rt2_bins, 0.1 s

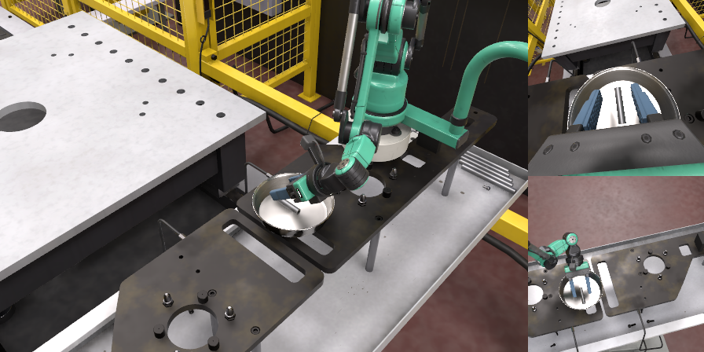R 276 -2 60, 0 -76 -66, -100 2 -1, 40. Camera 813 474 726, -53 -53 -66, -70 72 -1

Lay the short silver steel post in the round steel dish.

0 128 128 139 134 120 140 121
